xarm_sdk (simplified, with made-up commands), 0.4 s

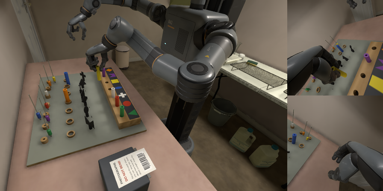R 558 -368 1021, 0 1 -100, 99 -10 0, 34, tips 16 21 123, 26 72 124, 6 73 125, -13 40 67. L 515 -37 980, 3 -1 -100, -85 52 -3, 6, tips 17 -34 123, 24 -56 124, 6 -57 124, -13 -42 57. Base. Camera 621 606 1315, -40 -69 -60, -90 43 10
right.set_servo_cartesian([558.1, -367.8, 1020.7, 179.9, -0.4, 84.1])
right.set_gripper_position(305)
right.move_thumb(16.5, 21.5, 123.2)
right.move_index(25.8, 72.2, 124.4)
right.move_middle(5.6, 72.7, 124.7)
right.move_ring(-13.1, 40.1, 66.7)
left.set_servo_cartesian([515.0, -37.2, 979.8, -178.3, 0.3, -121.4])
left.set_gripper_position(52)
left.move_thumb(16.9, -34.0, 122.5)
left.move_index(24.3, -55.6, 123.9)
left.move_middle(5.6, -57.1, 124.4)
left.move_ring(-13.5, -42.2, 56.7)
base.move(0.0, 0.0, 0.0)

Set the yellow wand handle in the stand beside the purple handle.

right.set_servo_cartesian([558.2, -367.9, 1021.0, 179.9, -0.4, 84.1])
right.set_gripper_position(308)
right.move_thumb(16.6, 21.1, 123.3)
right.move_index(25.6, 72.5, 124.4)
right.move_middle(5.6, 72.9, 124.7)
right.move_ring(-13.1, 40.1, 66.8)
left.set_servo_cartesian([470.9, -71.6, 950.1, -178.3, 0.3, -121.5])
left.set_gripper_position(0)
left.move_thumb(20.9, -66.0, 107.5)
left.move_index(23.3, -39.6, 116.9)
left.move_middle(5.6, -37.2, 113.4)
left.move_ring(-13.5, -43.3, 56.6)
